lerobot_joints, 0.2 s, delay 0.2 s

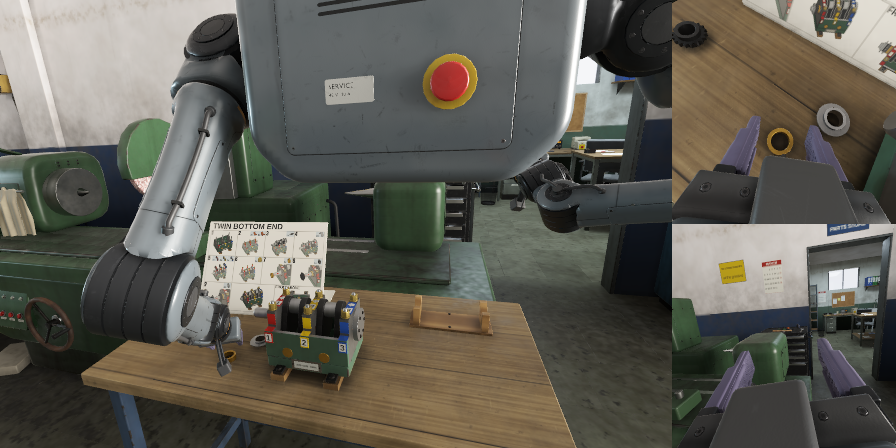R joints 20 54 -64 125 55 -19 23, 535 -207 1276, 97 16 19, 14 -98 10, 80. L joints -46 -2 25 103 -6 -15 19, 205 465 852, 62 33 -71, 46 -89 -1, 58. Torso joints 619. Base. Camera -452 -54 1370, 92 29 -28, 29 -96 -5
{"right_j1.pos": 19.9, "right_j2.pos": 54.1, "right_j3.pos": -63.6, "right_j4.pos": 124.7, "right_j5.pos": 55.3, "right_j6.pos": -18.8, "right_j7.pos": 22.7, "right_grip.pos": 85, "left_j1.pos": -45.9, "left_j2.pos": -1.7, "left_j3.pos": 25.2, "left_j4.pos": 102.6, "left_j5.pos": -5.9, "left_j6.pos": -14.8, "left_j7.pos": 18.8, "left_grip.pos": 61, "t1.pos": 619.4, "forward.pos": 0.0, "left.pos": 0.0, "turn_left.pos": 0.0}

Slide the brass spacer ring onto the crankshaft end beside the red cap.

{"right_j1.pos": 19.9, "right_j2.pos": 54.1, "right_j3.pos": -63.6, "right_j4.pos": 124.7, "right_j5.pos": 55.3, "right_j6.pos": -18.7, "right_j7.pos": 22.8, "right_grip.pos": 85, "left_j1.pos": -42.8, "left_j2.pos": -1.5, "left_j3.pos": 24.5, "left_j4.pos": 96.1, "left_j5.pos": -4.5, "left_j6.pos": -11.3, "left_j7.pos": 17.5, "left_grip.pos": 61, "t1.pos": 619.4, "forward.pos": 0.1, "left.pos": 0.0, "turn_left.pos": 0.0}
